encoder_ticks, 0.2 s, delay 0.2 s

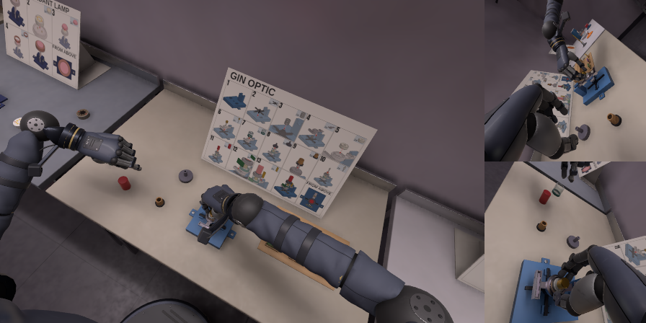R joints 83 22 -106 103 66 -39 20, 451 63 973, 0 -1 -100, 32 95 -1, 23, tips 16 28 124, 23 66 125, 7 66 125, -10 40 66, -22 39 60. L joints -8 35 29 112 97 -87 -76, 409 325 1032, 38 -31 -87, -21 89 -41, 22, tips 15 -21 124, 15 -73 125, 7 -43 74, -10 -40 66, -22 -39 59. Torso joints 804. Camera 216 -89 1647, 53 22 -82, 53 -84 12
2992,2297,843,3225,2803,1607,2273,23,16,28,124,23,66,125,7,66,125,-10,40,66,-22,39,60,1955,2444,2381,3325,3149,1056,1186,22,15,-21,124,15,-73,125,7,-43,74,-10,-40,66,-22,-39,59,804

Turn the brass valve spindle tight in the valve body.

2936,2272,934,3078,3202,1510,1594,22,16,28,124,23,66,125,7,65,125,-10,40,66,-22,39,60,1955,2443,2380,3325,3149,1056,1186,22,15,-22,124,15,-73,125,6,-43,73,-10,-41,66,-22,-39,60,804
